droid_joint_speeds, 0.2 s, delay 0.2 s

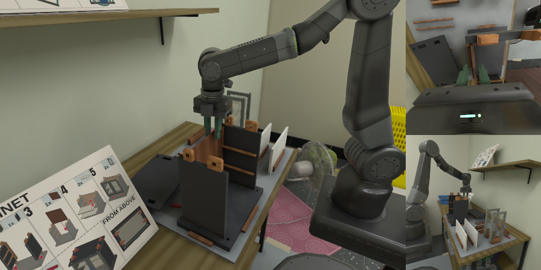R joints -27 25 82 0 73 -62, 505 157 249, -1 0 -100, -100 1 1, 22. Torso joints 439. Base. Camera 179 752 614, 46 -75 -48, -86 -51 -2

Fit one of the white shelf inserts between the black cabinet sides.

[0.06, -0.24, -0.02, -0.26, 0.38, -0.02, 0.69, 0.000, 0.000, 0.000, 0.00]
